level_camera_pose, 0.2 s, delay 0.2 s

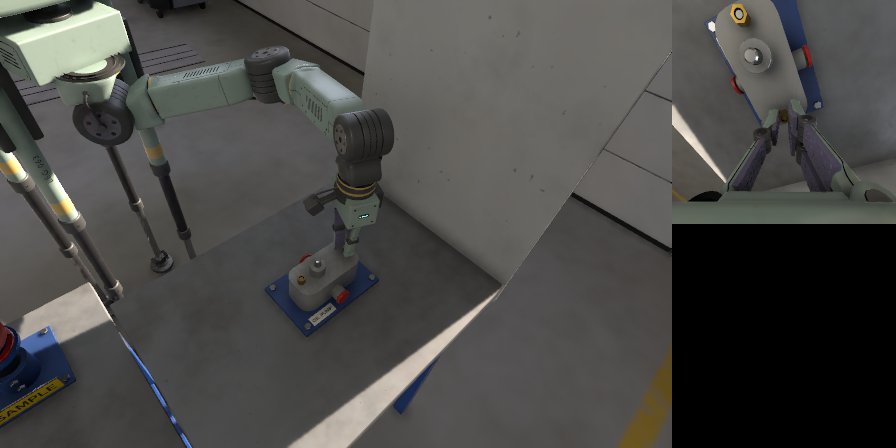R 61 573 466, 0 100 0, -35 0 94, 11. Base. Camera 1501, 5 74 67, 100 -7 0
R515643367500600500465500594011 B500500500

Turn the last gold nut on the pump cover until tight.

R515643367500600500554500584000
